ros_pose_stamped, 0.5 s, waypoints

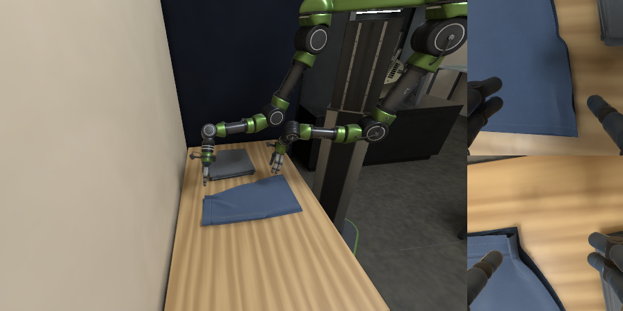R 544 -552 109, 10 -15 -98, -80 -60 1, 90, tips 0 -54 145, 12 53 147, -12 53 147. L 286 -286 110, 34 -18 -92, -81 -55 -19, 89, tips 0 54 146, 12 -53 147, -12 -52 147. Base. Camera 1194 83 761, -71 -49 -51, -55 84 -4
right_pose: {position: {x: 0.5439, y: -0.5522, z: 0.1087}, orientation: {x: 0.892, y: -0.443, z: 0.076, w: 0.044}}
right_gripper: {position: 0.0896}
right_thumb: {thumb_x: 0.0000, thumb_y: -0.0540, thumb_z: 0.1454}
right_index: {index_x: 0.0115, index_y: 0.0528, index_z: 0.1465}
right_middle: {middle_x: -0.0115, middle_y: 0.0526, middle_z: 0.1467}
left_pose: {position: {x: 0.2864, y: -0.2859, z: 0.1104}, orientation: {x: -0.859, y: 0.474, z: -0.195, w: 0.002}}
left_gripper: {position: 0.0892}
left_thumb: {thumb_x: 0.0000, thumb_y: 0.0538, thumb_z: 0.1455}
left_index: {index_x: 0.0115, index_y: -0.0525, index_z: 0.1467}
left_middle: {middle_x: -0.0115, middle_y: -0.0525, middle_z: 0.1470}
base: {forward: 0.0000, left: 0.0000, turn_left: 0.000}

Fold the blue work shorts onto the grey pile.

right_pose: {position: {x: 0.5204, y: -0.5144, z: 0.1063}, orientation: {x: 0.944, y: -0.292, z: 0.093, w: 0.123}}
right_gripper: {position: 0.0901}
right_thumb: {thumb_x: 0.0000, thumb_y: -0.0543, thumb_z: 0.1454}
right_index: {index_x: 0.0115, index_y: 0.0535, index_z: 0.1463}
right_middle: {middle_x: -0.0115, middle_y: 0.0526, middle_z: 0.1464}
left_pose: {position: {x: 0.4299, y: -0.2581, z: 0.1226}, orientation: {x: -0.657, y: 0.677, z: -0.319, w: 0.091}}
left_gripper: {position: 0.0897}
left_thumb: {thumb_x: 0.0000, thumb_y: 0.0541, thumb_z: 0.1455}
left_index: {index_x: 0.0115, index_y: -0.0529, index_z: 0.1467}
left_middle: {middle_x: -0.0115, middle_y: -0.0528, middle_z: 0.1469}
base: {forward: -0.0001, left: -0.0002, turn_left: 0.000}
